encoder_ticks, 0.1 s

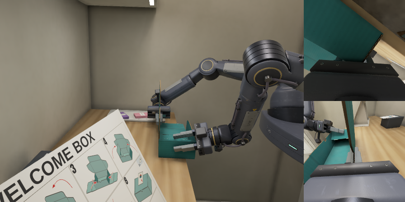R joints 36 79 13 41 39 91 54, 594 -250 865, 8 98 -19, 100 -9 -2, 3. L joints -9 80 16 107 10 -78 -7, 547 -52 859, 93 -23 -28, 7 88 -48, 46. Torso joints 551. Base. Camera 708 711 1222, -8 -96 -26, -100 7 4
2458,2951,2193,2513,2490,3081,2662,3,1949,2954,2233,3267,2157,1160,1972,46,551,0,0,2048

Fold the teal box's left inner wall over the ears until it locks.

2455,2953,2193,2511,2488,3083,2662,0,1931,2909,2222,3277,2220,1262,1899,36,551,0,0,2048
